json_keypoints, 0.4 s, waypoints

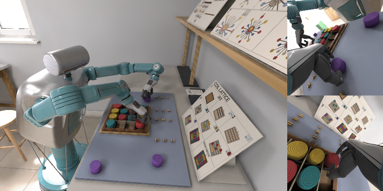R 612 -119 58, 0 1 -100, 95 -32 0, 25, tips 17 19 107, 17 74 107, 6 45 63. L 630 177 37, 0 0 -100, 48 88 0, 33, tips 15 -14 109, 16 -80 110, 6 -44 74. Base. Camera 690 -771 616, -8 86 -51, 100 10 1
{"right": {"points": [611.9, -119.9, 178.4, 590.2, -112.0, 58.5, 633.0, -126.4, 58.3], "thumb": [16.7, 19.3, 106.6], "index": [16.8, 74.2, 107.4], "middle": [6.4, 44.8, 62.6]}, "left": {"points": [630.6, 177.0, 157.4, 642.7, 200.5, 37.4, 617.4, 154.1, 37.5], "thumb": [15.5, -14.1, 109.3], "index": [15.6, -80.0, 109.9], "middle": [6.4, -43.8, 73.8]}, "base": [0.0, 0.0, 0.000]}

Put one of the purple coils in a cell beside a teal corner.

{"right": {"points": [611.0, -119.2, 161.9, 597.8, -114.5, 41.8, 626.1, -123.9, 42.0], "thumb": [16.7, 25.2, 104.9], "index": [17.6, 68.1, 105.5]}, "left": {"points": [630.3, 176.8, 156.6, 642.6, 200.3, 36.7, 617.6, 154.4, 36.5], "thumb": [15.4, -14.2, 109.3], "index": [15.4, -79.3, 109.1], "middle": [6.5, -43.8, 73.9]}, "base": [0.0, 0.6, 0.000]}
